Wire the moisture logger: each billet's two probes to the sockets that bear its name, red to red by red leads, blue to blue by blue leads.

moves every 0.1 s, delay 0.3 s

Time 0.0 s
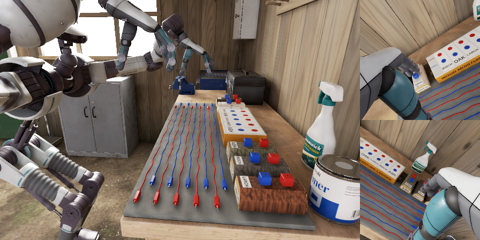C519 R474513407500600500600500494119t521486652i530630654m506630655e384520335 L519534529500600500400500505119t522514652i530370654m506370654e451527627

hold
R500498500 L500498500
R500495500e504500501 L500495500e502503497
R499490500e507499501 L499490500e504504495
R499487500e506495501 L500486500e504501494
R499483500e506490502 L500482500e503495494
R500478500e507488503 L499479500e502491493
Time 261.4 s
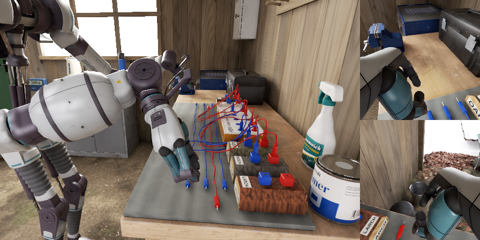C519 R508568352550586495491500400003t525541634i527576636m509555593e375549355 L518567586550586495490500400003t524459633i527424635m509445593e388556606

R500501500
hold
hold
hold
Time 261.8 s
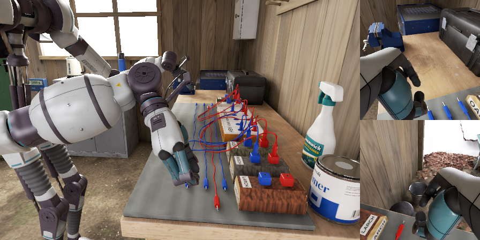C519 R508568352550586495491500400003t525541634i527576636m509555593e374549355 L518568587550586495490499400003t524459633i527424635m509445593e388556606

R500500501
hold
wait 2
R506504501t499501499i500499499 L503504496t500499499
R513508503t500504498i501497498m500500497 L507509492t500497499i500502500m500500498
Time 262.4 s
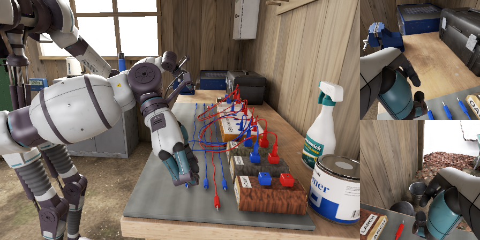C519 R508568352550586495491500400003t525541634i527576636m509555593e374550355 L518568587550586495490499400003t524459633i527424635m509445593e388557606

R522514507t500501499i500499499m499500500e517501511 L512517488t500499500i500501500m500501500
R528519508t500502499i500498499m500500498 L515523485501499500500t500499500
R529524508t500502500i500498500m500500496 L515529484t500497499i500502499m500500497e509506484
R525528508 L512530487m500501496
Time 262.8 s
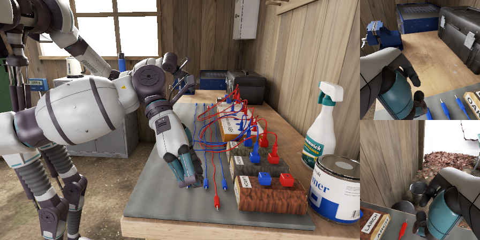C519 R513572354550587495491500400000t524543632i527574634m509555591e379550358 L521572584550586495490499400001t524457633i527426635m509445592e390558603

R517528506m500500496 L507528492500500500500t500501500i500500501m500500501
R509526503t500498501i500502501m500500503 L503525495t500502501i500499501m500500503
R503520501500499500500m500500503 L501518498
R500513500 L500511499
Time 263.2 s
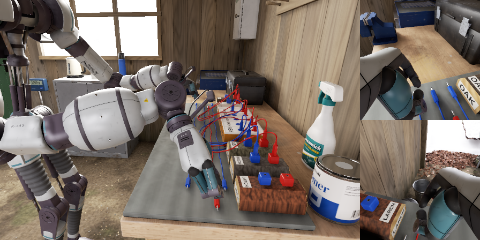C519 R524583357549587495491500400000t525545632i527572634m509555587e387552366 L526584578549587496491500400000t524455632i527427634m509447590e393561596

R499507500m500500503 L498507500
R497506501 L495506501
R495505501e495501496 L491505501t499501501
R492504501t498499501e493501494 L488504501t497502501
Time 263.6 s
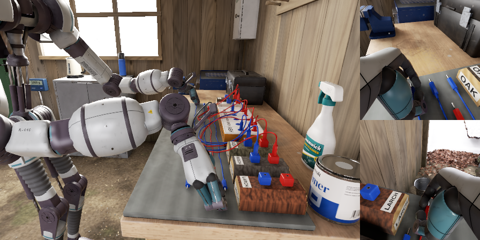C519 R525589357550587496491500400001t525543633i527574635m509555591e386553368 L526589577550587496491500400000t525456633i527426635m509446593e392562595

R490503501t497498501 L486504501e490501509
R490502501t496498501 L485503501t496503502
R493498500t497498501 L485503502t495503502
R494497500t497497501i499501500 L486503502t494504502
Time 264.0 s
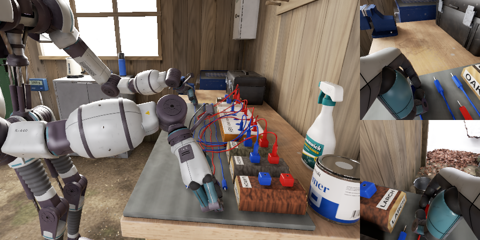C519 R521590358549587496491500400001t525543633i527574635m509554593e384554367 L521590578550587496491500400000t527456632i527426635m509446593e388563597

R497488500t498497501 L488503502t494504502
R500478499500499500500t500498500 L490503501
R501474498498494502500t502500499 L496498501t495504503
R500478498495489505500 L502491500
